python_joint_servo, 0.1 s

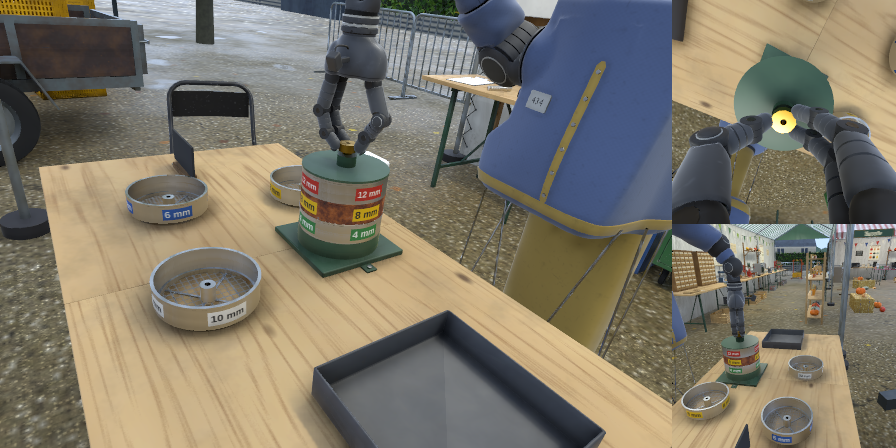R joints 140 18 -129 115 -52 35 -116, 655 -39 216, -2 0 -100, 47 -88 -1, 21, tips 0 -26 176, 15 19 178, -15 17 178. Torso joints 509. Camera 1049 622 445, -45 -76 -46, -88 46 9
arm.servo_j([2.442, 0.312, -2.247, 2.011, -0.913, 0.613, -2.020])
arm.gripper.move(0.021)
arm.move_thumb(0.000, -0.026, 0.176)
arm.move_index(0.015, 0.019, 0.178)
arm.move_middle(-0.015, 0.017, 0.178)
torso.move(0.509)

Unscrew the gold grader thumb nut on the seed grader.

arm.servo_j([2.471, 0.292, -2.291, 2.010, -0.851, 0.628, -2.411])
arm.gripper.move(0.006)
arm.move_thumb(0.000, -0.005, 0.167)
arm.move_index(0.015, 0.001, 0.170)
arm.move_middle(-0.015, -0.001, 0.170)
